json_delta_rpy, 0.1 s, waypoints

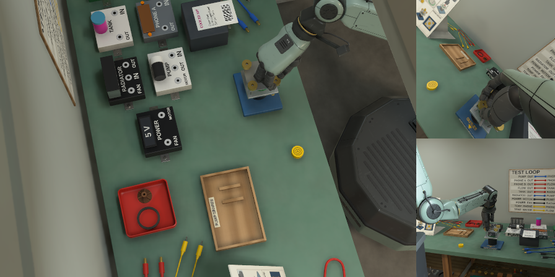R 506 -313 134, 0 0 -100, 100 -5 0, 11, tips 15 41 148, 32 73 149, 7 69 148, -14 52 67. Base. Camera 1046 186 1591, -20 -29 -94, -84 54 1

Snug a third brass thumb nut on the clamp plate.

{"arm": {"position": {"x": 0.1, "y": -0.1, "z": -0.2}, "rotation": {"roll": -0.1, "pitch": 0.3, "yaw": 0.4}, "thumb": {"thumb_x": 0.0, "thumb_y": -0.9, "thumb_z": 0.0}, "index": {"index_x": -0.2, "index_y": 0.9, "index_z": -0.1}, "middle": {"middle_x": 0.0, "middle_y": 0.8, "middle_z": -0.1}, "ring": {"ring_x": 0.1, "ring_y": -1.3, "ring_z": 1.4}}, "base": {"forward": -0.9, "left": 0.0, "turn_left": 0.0}}
